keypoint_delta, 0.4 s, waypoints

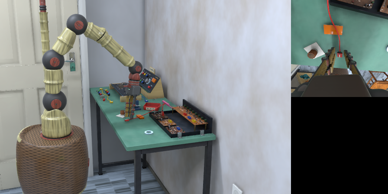R -91 667 1960, -12 98 -12, 50 -5 -86, 32. Base. Camera 707, 0 27 96, 100 0 0

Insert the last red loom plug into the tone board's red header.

R496518497502501499498499497 B500500500
